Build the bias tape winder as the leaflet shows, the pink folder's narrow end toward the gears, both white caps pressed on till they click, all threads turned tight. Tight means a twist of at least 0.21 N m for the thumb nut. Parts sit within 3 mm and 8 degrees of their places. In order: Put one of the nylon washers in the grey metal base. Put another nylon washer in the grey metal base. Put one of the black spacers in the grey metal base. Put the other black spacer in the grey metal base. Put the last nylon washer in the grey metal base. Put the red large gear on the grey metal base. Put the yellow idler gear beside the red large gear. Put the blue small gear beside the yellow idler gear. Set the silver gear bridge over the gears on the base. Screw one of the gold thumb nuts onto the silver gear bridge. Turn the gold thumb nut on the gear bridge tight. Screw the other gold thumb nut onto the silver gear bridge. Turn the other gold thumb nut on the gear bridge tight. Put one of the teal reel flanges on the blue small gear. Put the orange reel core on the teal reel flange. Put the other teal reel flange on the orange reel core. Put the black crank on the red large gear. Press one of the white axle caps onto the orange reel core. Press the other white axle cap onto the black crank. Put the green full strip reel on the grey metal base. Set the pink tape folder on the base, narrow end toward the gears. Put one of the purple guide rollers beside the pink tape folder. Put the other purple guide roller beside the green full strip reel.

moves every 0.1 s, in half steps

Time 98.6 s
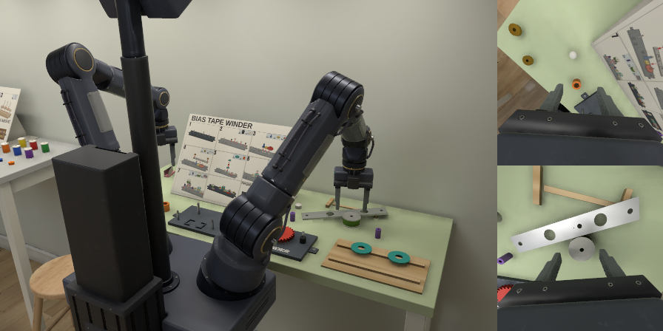C522 R573654542500600500598500483070e545553482 L423631582500600500596500528061e386538522

hold
hold
hold
R500516500
R501532502
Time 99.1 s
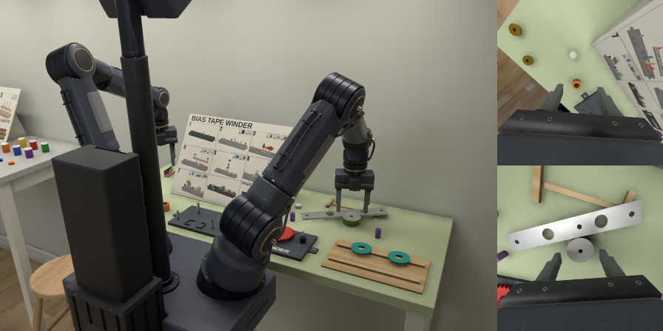C522 R573656542500600500599500484070e546554482 L423631582500600500596500528061e386538522

R501538502
R500534500
R499532498
R498530496
R499516498
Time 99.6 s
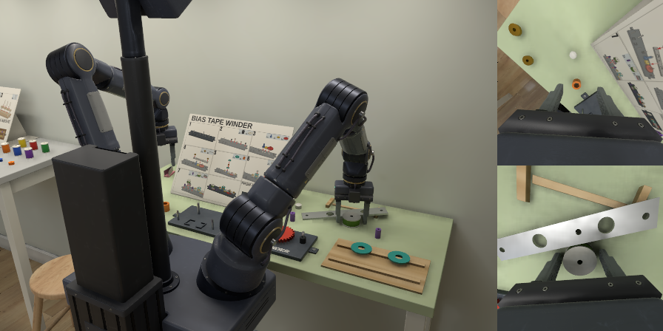C522 R574666542500600500599500484070e549558486 L423631582500600500596500528061e386538522

R499504498
hold
R499498498500500500479
hold
hold
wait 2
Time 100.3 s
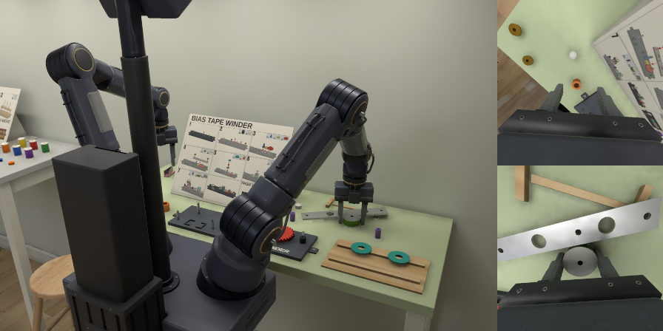C522 R574666542500600500599500484056e549558486 L423631582500600500596500528061e386538522

hold
R497500499500500500492
hold
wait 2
R500496491
R499494482
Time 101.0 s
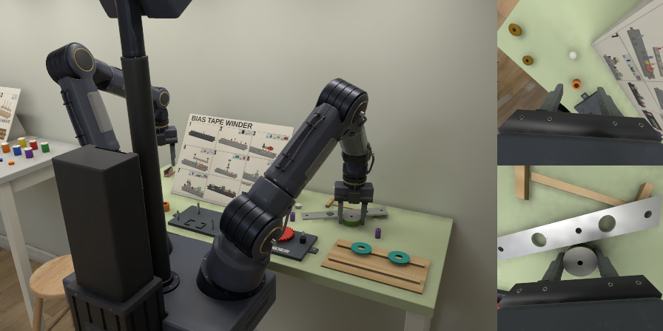C522 R573666541500600500599500484056e549558486 L423632582500600500596500528061e386538522

R500494475
R500496470
R500496468
R499498469
R500502475
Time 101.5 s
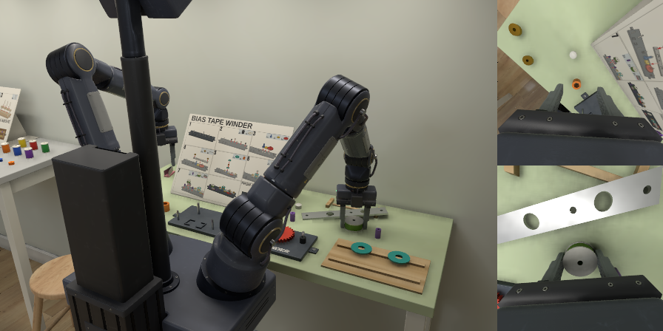C522 R573665533500600500599500484056e548555481 L423631582500600500596500528061e386538522

R498504480500500500511
R500502488
hold
hold
hold
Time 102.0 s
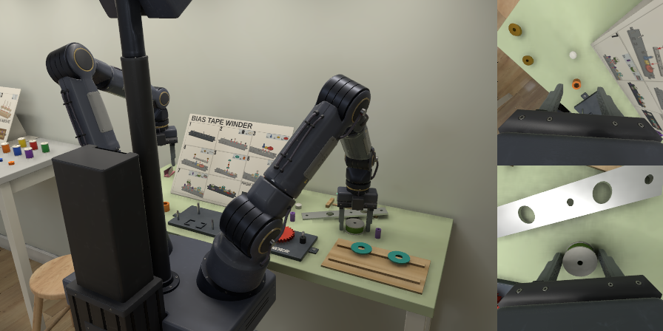C522 R574666532500600500599500484067e548554479 L423631582500600500596500528061e386538522

hold
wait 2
R499476498
R498454501500502500490
R494444510502522499500
R494444522502544499500
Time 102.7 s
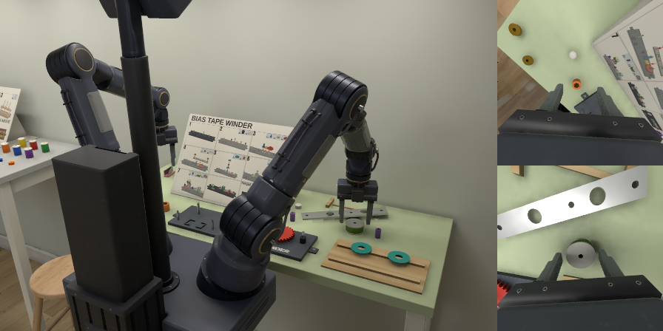C522 R573658533500600501597500478067e545551477 L423631582500600500596500528061e386538522

R493458533502560499500
R494478538502566499500
R494490538504570498500
R492494539504572498500
R493496536501572497500
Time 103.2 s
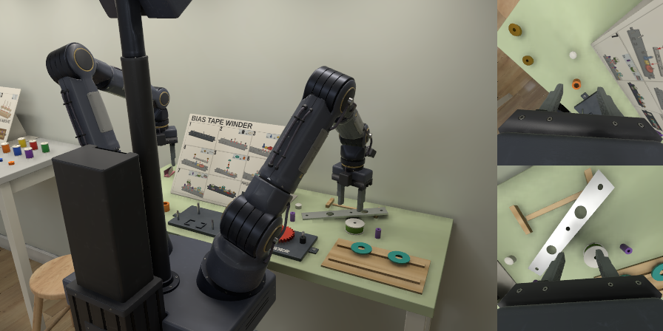C522 R572652543502600502566500425057e540550483 L423631582500600500596500528061e386538522

R493498536501572497500
R493502536503570496500
R493506536503568496500
R495516528501556497500
R496524518500538500500
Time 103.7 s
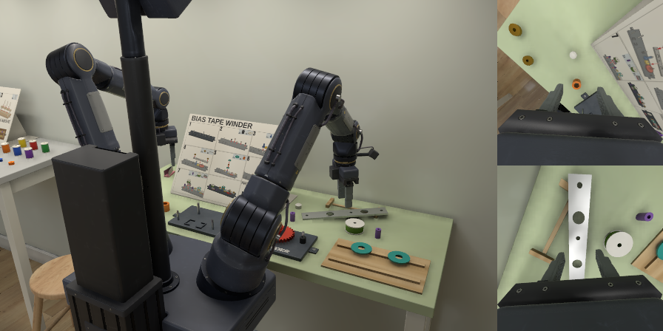C522 R570654553506600500508499400057e536553494 L423632582500600500596500528061e386538522

R498516508502520499500
hold
hold
R499500498
R499504498
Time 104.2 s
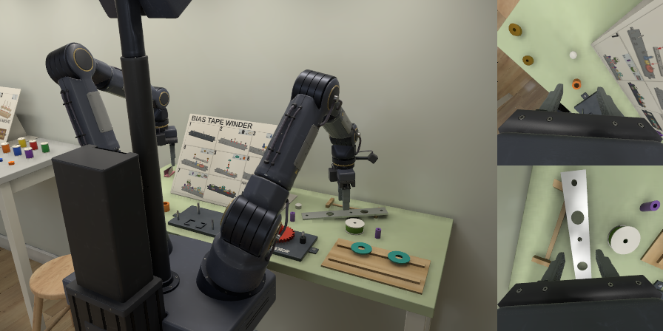C522 R570656554506600500500500400057e535554496 L423631582500600500596500528061e385538522

R501520497
R503534496
R504540498
R502534499
R499518498
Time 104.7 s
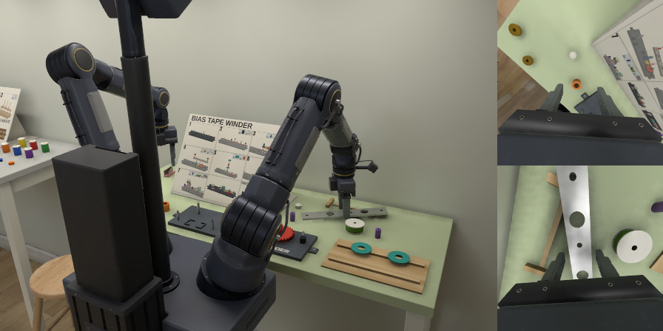C522 R571664554506600500500500400057e537557500 L423632582500600500596500528061e386538522

hold
hold
R500498500500500500460
R500498500500500500460
R499498498500500500460
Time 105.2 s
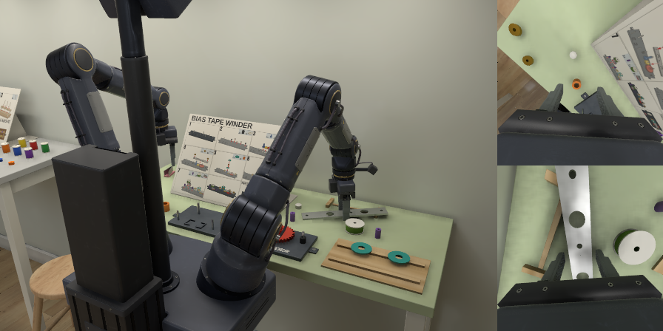C522 R570665554506600500500500400057e537557500 L423631582500600500596500528061e385538522

hold
R499498498500500500460
R499500498500500500490
R499500498500500500490
R499498498500500500490
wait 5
R500492500
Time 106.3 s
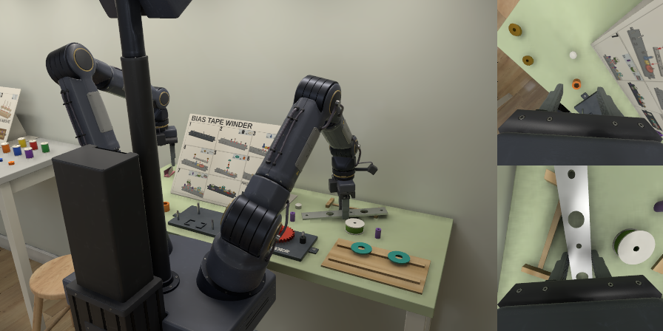C522 R570665554506600500500500400040e537557500 L423631582500600500596500528061e386538522

R500486500
R499482498501500502500
R498480496
R499476498500500504500
R497472499499498507500
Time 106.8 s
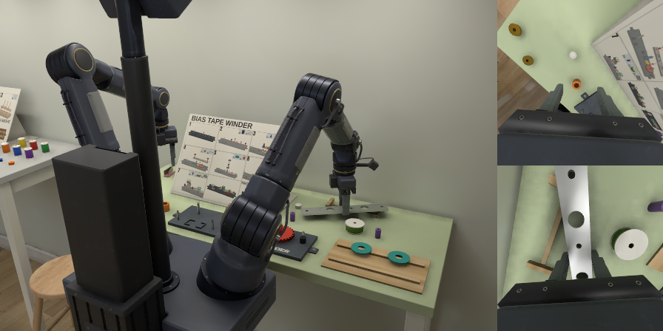C522 R570661554504600500500500400040e537556498 L423631582500600500596500528061e385538522

R499472498
R499476498500500504500
hold
R499494498
hold
hold
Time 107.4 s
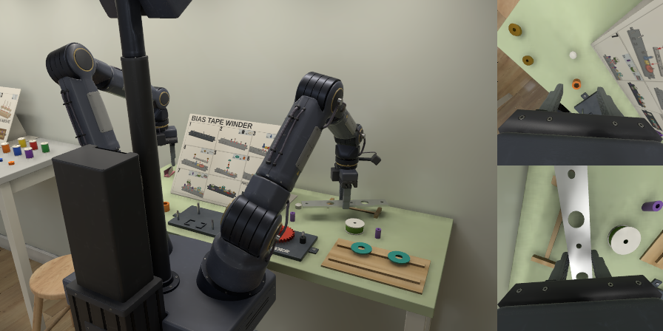C522 R570656554500600500500500400040e538555496 L423631582500600500596500528061e386538522

R497478495500496500500
R491460491500490500500
R481460483500478500500
R473472476500468500500
R469478474500464500500e498482463
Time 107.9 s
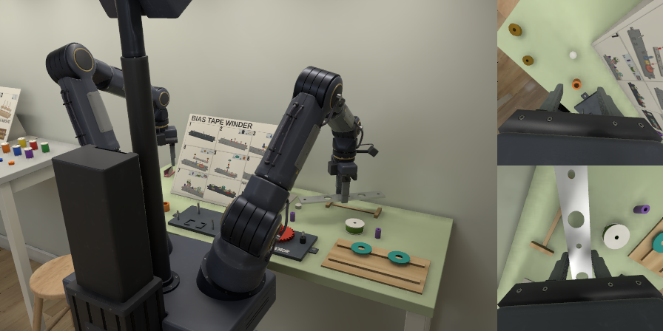C522 R566649551500600500516500401040e536550490 L423631582500600500596500528061e385538522

R469484474500464500500
R470488471498464501500
R471490473498464501500
R469490474500462500500
R469492474500464500500
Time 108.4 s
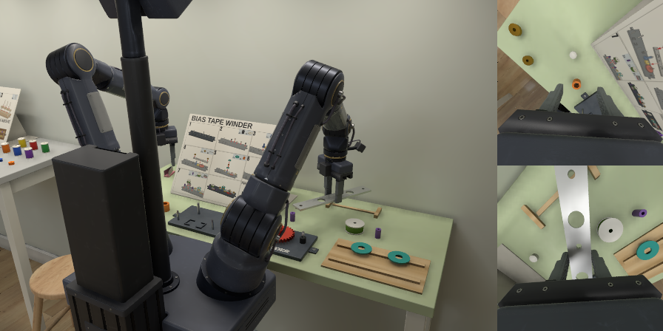C522 R558646544500600500549500413040e534546481 L423631582500600500596500528061e385538522

R469492474500464500500
R469492474501462502500
R471494473500464500500
R469494474500464500500
R469492474498464501500
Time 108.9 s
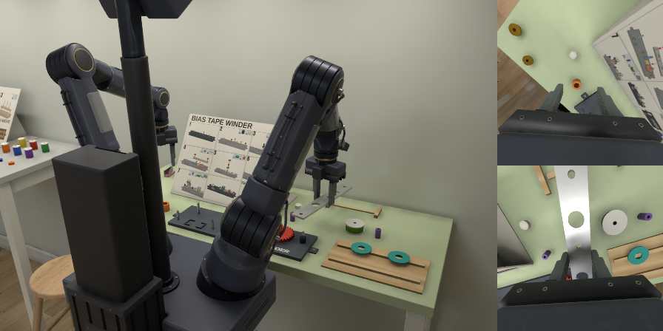C522 R550645537500600500576500435040e533543473 L423631582500600500596500528061e386538522

R471492473498464501500
R471492473500464500500
R469494474500464500500
R469494474500464500500
R469492474500464500500
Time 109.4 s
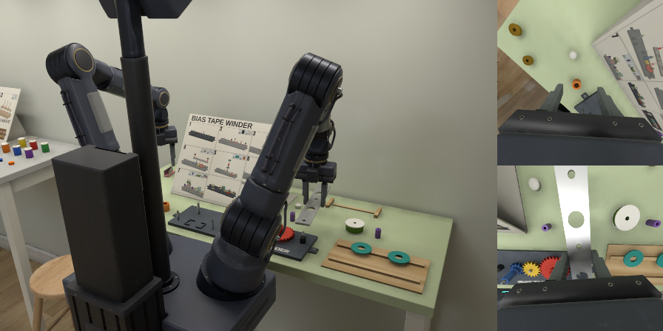C522 R542643530501600500594499466040e530541466 L423631582500600500596500528061e386538522

R469492474500464500500
R469494474498464501500
R470494475498464501500
R470494475501462502500
R470492478501464502500
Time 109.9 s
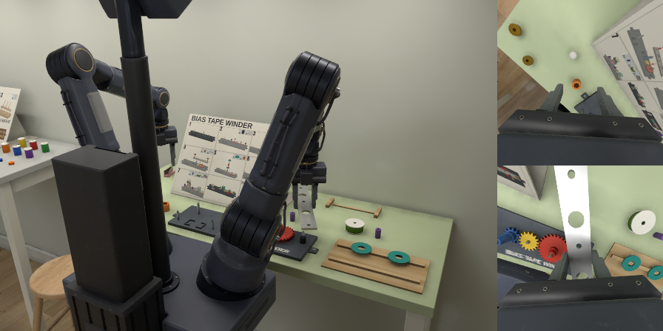C522 R534642523500600500600500501040e528539458 L423632582500600500596500528061e386538522

R469492481500464500500
R468492483500464500500
R470494487500464500500
R469494490500464500500
R467494493500464500500
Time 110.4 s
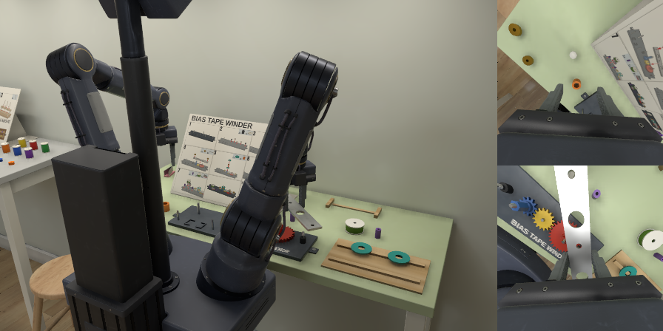C522 R525640519500600500594500535040e526539454 L423632582500600500596500528061e386538523

R467492498500464500500
R468492500500464500500
R467494502500464500500
R465494508500464500500
R466494512500464500500
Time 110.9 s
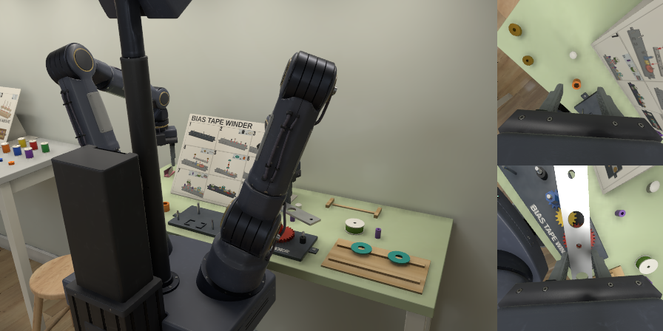C522 R516639520501600500576500565040e525539455 L423631582500600500596500528061e386538523

R465494515501462502500
R466498517501462502500
R468504516500466500500
R475518512500474500500
R482526508500482500500
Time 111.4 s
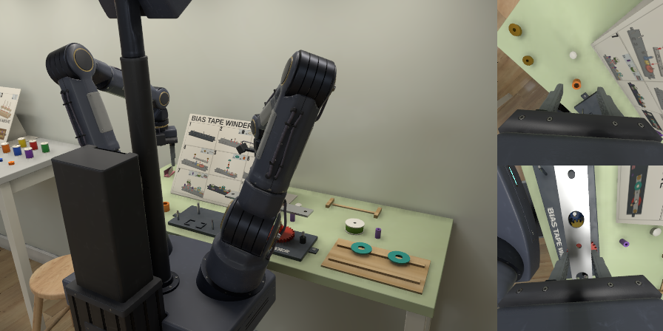C522 R508641525500600500551500586040e526539462 L423632582500600500596500528061e386538523

R492518502500492500500
hold
hold
hold
R499512498
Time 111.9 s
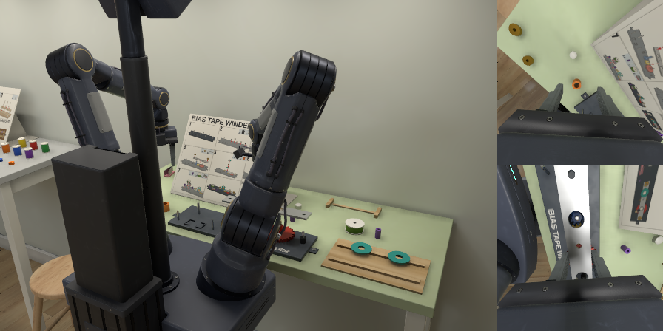C522 R507643525500600500548500588040e527539465 L423631582500600500596500528061e386538522

R499528498
R499536498501500502500
R499536498
R501532497
R501528497
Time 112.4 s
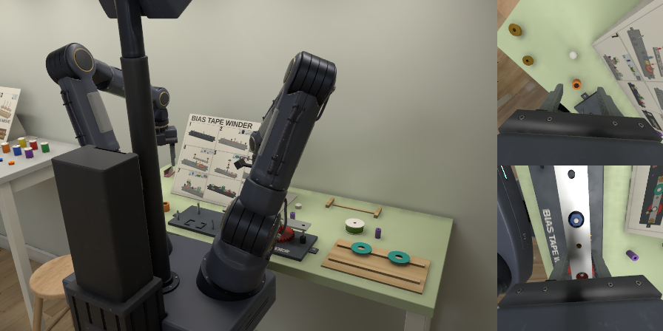C522 R507652525499600500548500588040e528541472 L423632582500600500596500528061e386538522

R499522498
R499516498
R499518498
R501522497
R499516498
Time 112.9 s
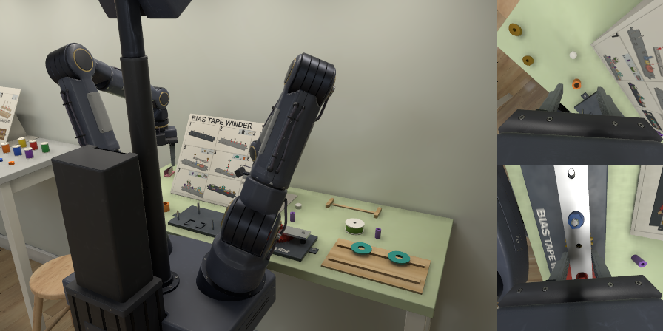C522 R507659525499600500548500588040e529542477 L423631582500600500596500528061e386538522

hold
hold
hold
R501498497500500500510
hold
hold
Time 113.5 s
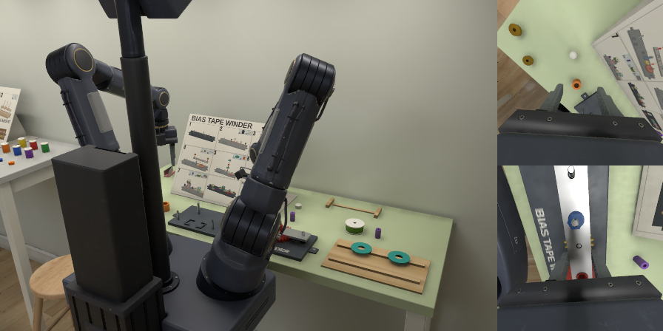C522 R507660525499600500548500588040e529543478 L423632582500600500596500528061e386538522

hold
hold
hold
R500478500 L482506501500502500484
R500454500 L462514505500504500500
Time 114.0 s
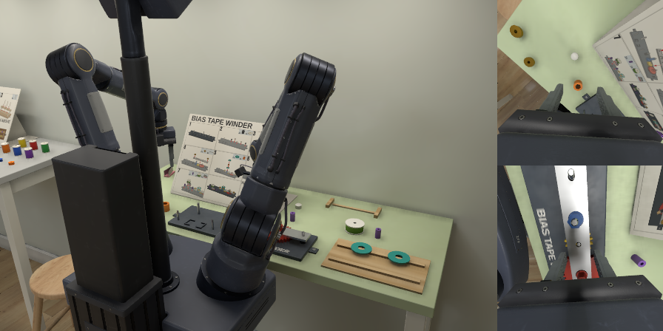C522 R507656526499600500548500588050e529542476 L420633583500600500596500527061e385538522

R506434494500502500500 L438522512500506500500
R517428489500504500500 L421528514500508500500
R539438480500510500500 L411532517500508500500
R564456471500516500500 L411534517501508502500
R583470463499522498500 L411534517501508502500
